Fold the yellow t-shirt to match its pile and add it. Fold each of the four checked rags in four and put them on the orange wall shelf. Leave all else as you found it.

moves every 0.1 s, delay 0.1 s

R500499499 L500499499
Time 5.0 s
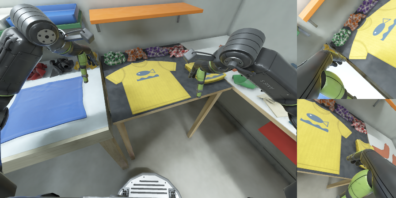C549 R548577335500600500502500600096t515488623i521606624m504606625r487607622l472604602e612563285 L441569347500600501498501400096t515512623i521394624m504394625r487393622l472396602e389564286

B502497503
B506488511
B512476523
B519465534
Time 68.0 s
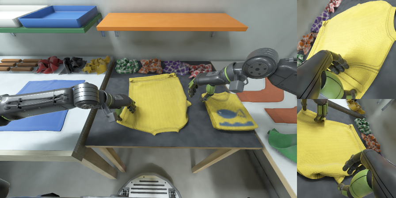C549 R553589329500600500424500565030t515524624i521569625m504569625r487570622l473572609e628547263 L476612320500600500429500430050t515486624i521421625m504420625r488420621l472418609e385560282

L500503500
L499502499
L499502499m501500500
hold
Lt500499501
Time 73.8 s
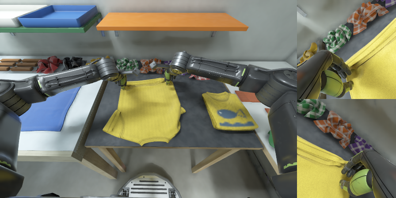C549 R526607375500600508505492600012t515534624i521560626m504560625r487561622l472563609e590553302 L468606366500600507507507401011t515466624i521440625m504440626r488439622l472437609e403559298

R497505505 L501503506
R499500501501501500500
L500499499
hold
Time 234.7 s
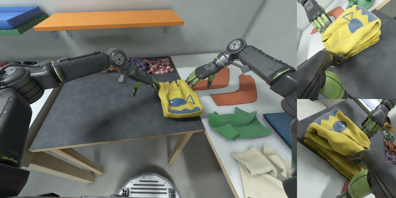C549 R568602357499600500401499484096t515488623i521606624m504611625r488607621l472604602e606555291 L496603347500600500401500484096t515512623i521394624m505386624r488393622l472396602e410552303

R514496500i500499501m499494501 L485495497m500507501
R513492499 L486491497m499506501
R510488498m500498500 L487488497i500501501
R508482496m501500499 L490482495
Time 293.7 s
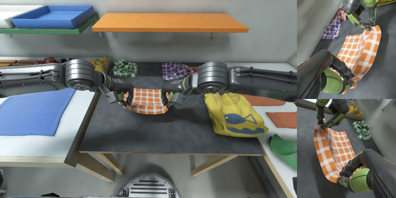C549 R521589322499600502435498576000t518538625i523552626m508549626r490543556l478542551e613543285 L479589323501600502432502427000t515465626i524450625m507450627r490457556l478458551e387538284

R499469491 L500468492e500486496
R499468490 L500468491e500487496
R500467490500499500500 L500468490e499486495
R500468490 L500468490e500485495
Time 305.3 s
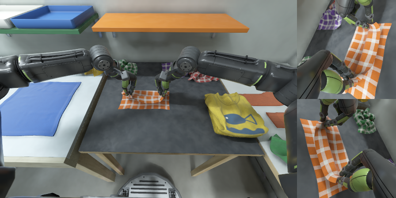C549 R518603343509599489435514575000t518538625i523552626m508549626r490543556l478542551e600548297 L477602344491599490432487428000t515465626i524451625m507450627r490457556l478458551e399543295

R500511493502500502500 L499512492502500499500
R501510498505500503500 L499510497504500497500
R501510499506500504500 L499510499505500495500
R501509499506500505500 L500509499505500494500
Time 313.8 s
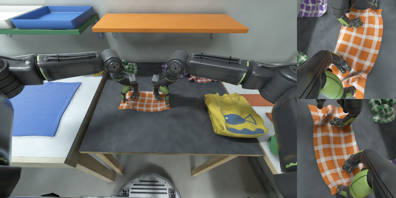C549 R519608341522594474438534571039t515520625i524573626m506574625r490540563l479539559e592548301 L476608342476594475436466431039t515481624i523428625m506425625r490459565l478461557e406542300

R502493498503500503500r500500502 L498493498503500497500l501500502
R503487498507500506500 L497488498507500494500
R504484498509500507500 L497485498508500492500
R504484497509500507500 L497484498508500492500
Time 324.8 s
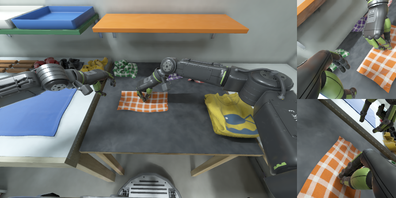C549 R495612346498600500400498504000t515540626i524548625m506549627r490540566l479539560e583555305 L454592344514597522450526418045t515484624i523423625m507424625r490460566l479461560e375549267

Rt502520493i497492497m499491495r500500497l500500497
Rt503526490i496490496m499488493
Rt503525490r500500497l501501497
Rm499489494r500500497l501501498
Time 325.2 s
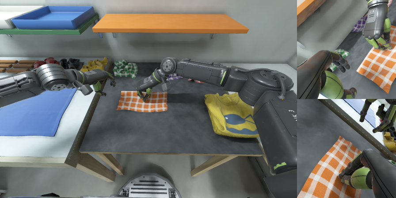C549 R495612346498600500400498504000t514544625i524547625m503547625r490540562l479540556e583555305 L454592344514597522450526418045t515484624i523423625m507424625r490460566l479461560e375549267

Rl501501498
Rr500500497l500500498
Rr500500497l500500498
Rl500500498
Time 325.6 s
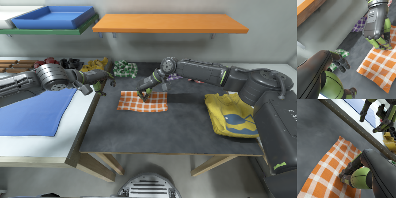C549 R495612346498600500400498504000t515543625i524547625m507547626r490540559l479540553e583555305 L454592344514597522450526418045t515484624i523423625m507424625r490460566l479461560e375549267

Rr500501498l500501498
Rr500501498l500501498
hold
Rr499501499
hold
Rr500501499
Rr500502499
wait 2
R501494499
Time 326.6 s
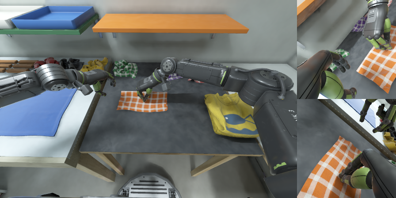C549 R495612346498600500400498504000t515543625i524547625m507547626r490543556l478542551e583555305 L454592344514597522450526418045t515484624i523423625m507424625r490460566l479461560e375549267

R501489499e499493501
R501484499e501489500
R501480499
R501476499
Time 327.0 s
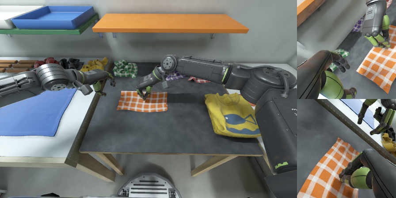C549 R496606346498600500400498504000t515543625i524547625m507547626r490543556l478542551e583550305 L454591344514597522450526418045t515484624i523423625m507424625r490460566l479461560e375549267

R501475499t500500499i500503501m499503500r500499502l500499502
R501483499r500498505l501498504
Rr500498507l501498506
Rt500504498i500500499m500500499r500499506
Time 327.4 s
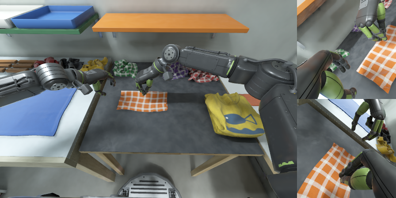C549 R496599346498600500400498504000t515542625i524549625m506550625r490541559l479540554e583547305 L454591344514597522450526418045t515484624i523423625m507424625r490460566l479461560e375549267

Rt500505498m500499499r500500503l500500502
Rt500504499r500500501
Ri500501500
Rt500503499i500502500m499500500l500500501
Rm500501500r500499501
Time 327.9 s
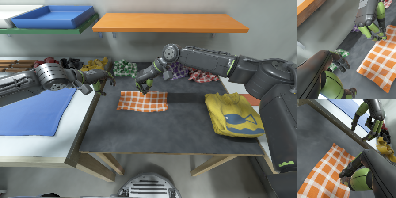C549 R496599346498600500400498504000t514542625i524548625m506550625r490540564l478539558e583547305 L454591344514597522450526418045t515484624i523423625m507424625r490460566l479461560e375549267

hold
Rt500504499i501502500
Rm500499500
Rr500501499l501500499
Rt500503498i501503500m499500500
Rt500502499m500501500
Rr500500501l500500501
Rt500504499m500499500r500499500l500500501
Rm500499500r500500499l500500499
Rt500503499l500500499
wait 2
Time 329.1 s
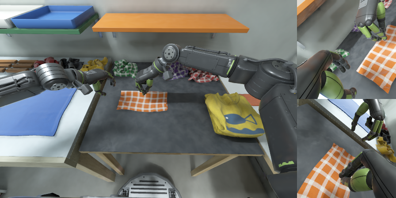C549 R496599346498600500400498504000t514541624i524548625m506550625r490541563l479539557e583547305 L454591344514597522450526418045t515484624i523423625m507424625r490460566l479461560e375549267

Rr500500501
Rt500502499i502506502m500501500
R500501499t500495500i503511502m500508501l500500501
R499504499t499481501i503521502m500518501r500500502l500500502
R499505499t499472500i501526500m500526501
R500505499i500521499m500519500r500500502
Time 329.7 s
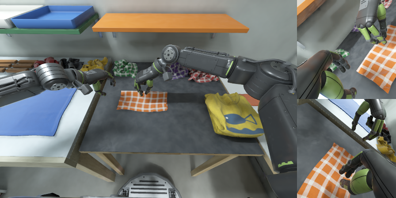C549 R495601346498600500400498504026t513526625i526567628m506567626r490541565l478539559e583548305 L454591344514597522450526418045t515484624i523423625m507424625r490460566l479461560e375549267

R500505499i498514498m500513499
R500505499500500499500t501496500
R499504499i498502499
R499504499
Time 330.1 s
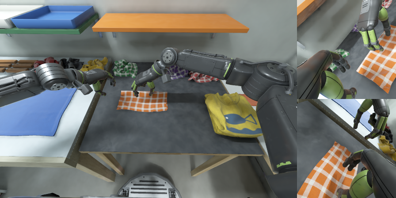C549 R494604346499600500400499504052t514513624i524580626m506580625r490541566l478539559e582549305 L454591344514597522450526418045t515484624i523423625m507424625r490460566l479461560e375549267

R500505499
R500505499t501501500i500499500m500499500
R500504499
R500504499e497500502
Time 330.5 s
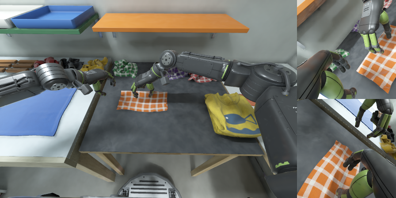C549 R494606346499600500400499504050t515514624i524579626m506579625r490541566l478539559e582551306 L454591344514597522450526418045t515484624i523423625m507424625r490460566l479461560e375549267

R499505499
R499504499
R500505499
R500505499
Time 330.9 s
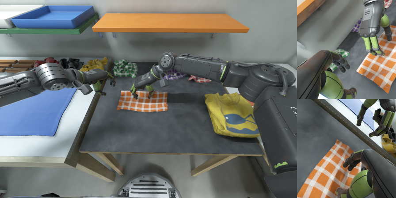C549 R494608346499600500400499504050t515514624i524579626m506579625r490541566l478539559e581551306 L454591344514597522450526418045t515484624i523423625m507424625r490460566l479461560e375549267

R500505499
R501505499
R501505499
R501505499
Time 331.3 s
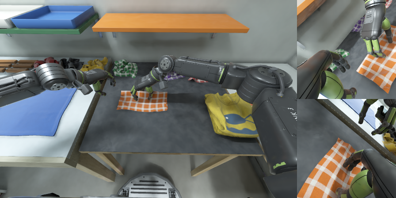C549 R493611346499600500400499504050t515514624i524579626m506579625r490541566l478539559e581553306 L454591344514597522450526418045t515484624i523423625m507424625r490460566l479461560e375549267

R501504499
R501503499
hold
hold
Rt500505500i500495500m500495500
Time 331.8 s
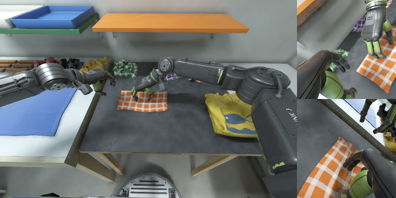C549 R493612346499600500400499504050t515514624i524579626m506579625r490541566l478539559e580554306 L454591344514597522450526418045t515484624i523423625m507424625r490460566l479461560e375549267

hold
R501501499500500500500i500495500m500495500
Rt500505500i500494500m500495500
Ri500494500m500495500
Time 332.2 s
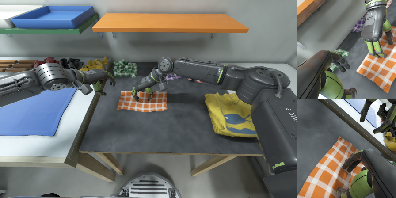C549 R493612346500600500400500504041t515517624i524573626m506573625r490541566l478539559e580553306 L454591344514597522450526418045t515484624i523423625m507424625r490460566l479461560e375549267

Rt500505500i500494500m500495500
Rt500505500i500494500m500495500
Rt500505500i500494500m500495500
Rt500505500i500494500m500495500
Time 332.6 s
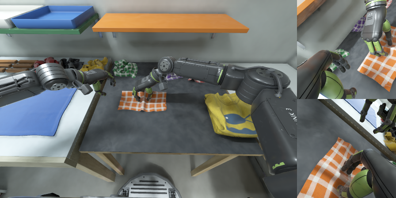C549 R493612346500600500400500504028t515522625i524564626m506566625r490541566l478539559e580553306 L454591344514597522450526418045t515484624i523423625m507424625r490460566l479461560e375549267

Rt500506500i500494500m500495500
Rt500506500i500494500m500495500
Rt500506500i500493500m500495500
Rt500506500i500493500m500495500
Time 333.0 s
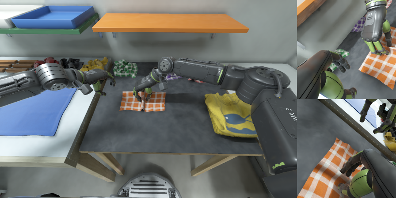C549 R493612346499600500400499504016t515527625i524557626m506559625r490541566l478539559e580553306 L454591344514597522450526418045t515484624i523423625m507424625r490460566l479461560e375549267

Rt500506500i500493500m500495500
Rt500507500i499493499m500495500
Rt500507500i499492498m500495500
Rt500507500m500495500
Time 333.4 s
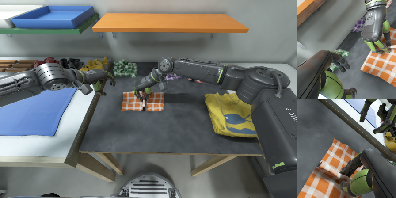C549 R493612346499600500400499504004t514533625i524550626m506554626r490541566l478539559e580553306 L454591344514597522450526418045t515484624i523423625m507424625r490460566l479461560e375549267

Rt500508499m500495500
Rt501503499m500494499
Rt501507498i499498499m500498498
Rt501515496i498494498m500495497r500500499
Rt502522493i497491496m499492495r500500497l501500497
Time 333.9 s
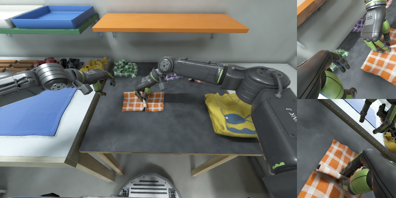C549 R493612346499600500400499504002t515533625i524550625m506552626r490541566l478539559e580553306 L454591344514597522450526418045t515484624i523423625m507424625r490460566l479461560e375549267

Rt503526491i496488495m499489494
Rr500500497
Rr500500497l500500498
Rl500500498
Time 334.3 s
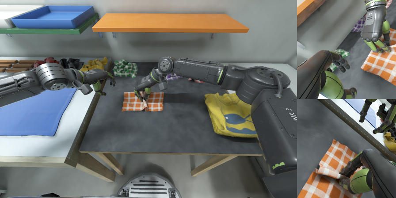C549 R493612346499600500400499504001t515535625i525550626m507552626r490540562l479539556e580553306 L454591344514597522450526418045t515484624i523423625m507424625r490460566l479461560e375549267

Rr500500497l500501498
Rr500500497l501501498
Rl500501498
Rr499501497l500501498
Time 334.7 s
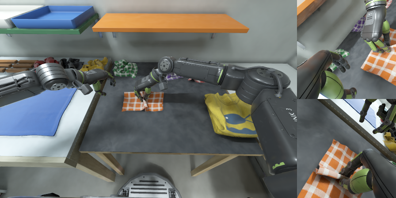C549 R493612346499600500400499504001t515535625i525550626m507552626r491540559l479541553e580553306 L454591344514597522450526418045t515484624i523423625m507424625r490460566l479461560e375549267

hold
Rl500501498
Rr500501499
hold
Rr500502499
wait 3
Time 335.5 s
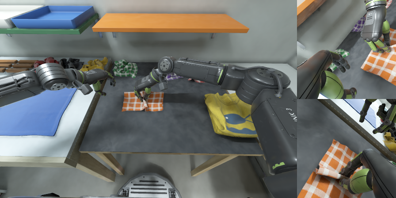C549 R493612346499600500400499504001t515535625i525550626m507552626r490543556l478542551e580553306 L454591344514597522450526418045t515484624i523423625m507424625r490460566l479461560e375549267

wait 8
R501497498
R501492498
R501485499
R501480499
R501476499e499485500 Le499500500
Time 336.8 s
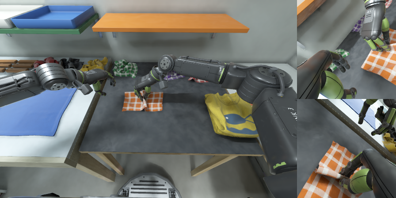C549 R493608346499600500400499504001t515535625i525550626m507552626r490543556l478542551e581551306 L454591344514597522450526418045t515484624i523423625m507424625r490460566l479461560e375549267

R501475499
R501483499
hold
R501498499
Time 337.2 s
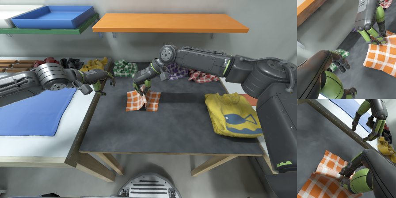C549 R493600346499600500400499504001t515535625i525550626m507552626r490543556l478542551e581547306 L454591344514597522450526418045t515484624i523423625m507424625r490460566l479461560e375549267

hold
hold
hold
R501491499
R501483499500501500500
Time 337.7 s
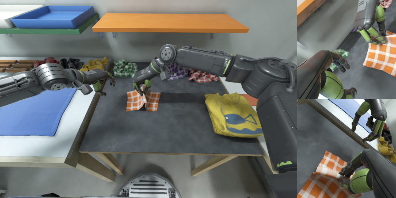C549 R493599346499600500400499504001t515535625i525550626m507552626r490543556l478542551e581546306 L454592344514597522450526418045t515484624i523423625m507424625r490460566l479461560e375549267

R501473499
R501467499500502500500
R502466499500503500500e499480498
R502469499500503500500
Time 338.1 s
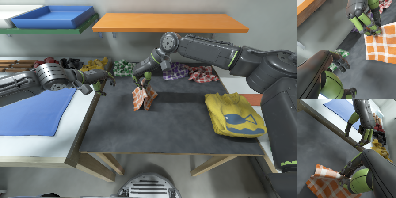C549 R494585346500600500400500508001t515535625i525550626m507552626r490543556l478542551e581539305 L454591344514597522450526418045t515484624i523423625m507424625r490460566l479461560e375549267

R502472499500505500500
R503475499500508501500
R503478498501510501500
R503479498501512502500
